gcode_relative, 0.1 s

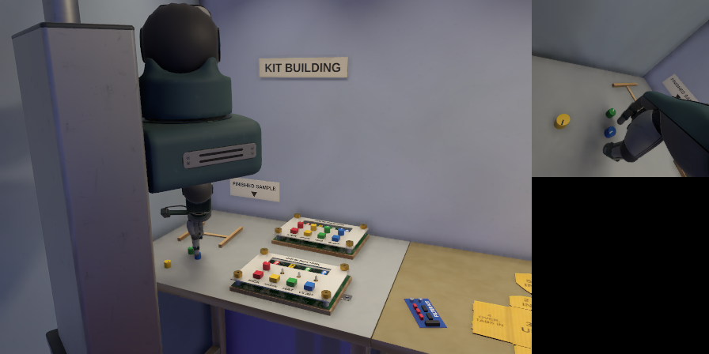R 277 440 42, 0 0 -100, 47 88 0, 26, tips 15 19 125, 15 75 125, 7 44 74. Base. Camera -223 -601 550, 56 79 -26, 81 -58 -1

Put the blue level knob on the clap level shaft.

G91 G1 X2.0 Y3.3 Z-2.4 A0.0 B0.0 C0.0 S20.1
M100 (thumb) -0.3 5.9 0.1
M100 (index) 0.0 -5.3 0.0
